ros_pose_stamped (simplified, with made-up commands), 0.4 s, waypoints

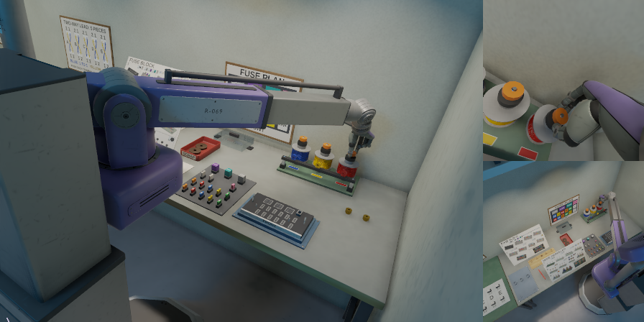R 772 -420 130, 0 0 -100, 99 -11 0, 28, tips 15 26 122, 24 68 123, 7 69 123, -8 31 78, -18 32 70. Base. Camera -396 -541 656, 77 40 -49, 50 -86 10
pose: {position: {x: 0.7717, y: -0.4203, z: 0.1304}, orientation: {x: -0.747, y: -0.665, z: 0.000, w: 0.001}}
gripper: {position: 0.0277}
thumb: {thumb_x: 0.0151, thumb_y: 0.0258, thumb_z: 0.1217}
index: {index_x: 0.0236, index_y: 0.0685, index_z: 0.1232}
middle: {middle_x: 0.0067, middle_y: 0.0686, middle_z: 0.1232}
ring: {ring_x: -0.0085, ring_y: 0.0312, ring_z: 0.0783}
little: {little_x: -0.0184, little_y: 0.0320, little_z: 0.0705}
base: {forward: 0.0000, left: 0.0000, turn_left: 0.000}

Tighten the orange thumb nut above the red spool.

pose: {position: {x: 0.7716, y: -0.4202, z: 0.1304}, orientation: {x: -0.747, y: -0.665, z: 0.000, w: 0.001}}
gripper: {position: 0.0096}
thumb: {thumb_x: 0.0165, thumb_y: 0.0425, thumb_z: 0.1165}
index: {index_x: 0.0223, index_y: 0.0574, index_z: 0.1210}
middle: {middle_x: 0.0058, middle_y: 0.0588, middle_z: 0.1197}
ring: {ring_x: -0.0085, ring_y: 0.0307, ring_z: 0.0754}
little: {little_x: -0.0169, little_y: 0.0315, little_z: 0.0680}
base: {forward: 0.0001, left: 0.0000, turn_left: 0.000}
